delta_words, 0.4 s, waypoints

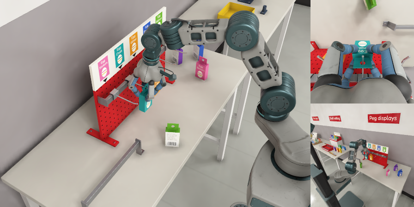R -39 873 1024, -12 99 8, -97 -10 -24, 40, tips 0 -29 157, 29 0 157, 0 30 157, -31 0 157. Base. Camera 1073, 0 67 74, 100 0 0

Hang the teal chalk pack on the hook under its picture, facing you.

R left 22 down 3 away 12 tipaway 0 close 15t500507497i490500496m498489495r511500496 B500500500
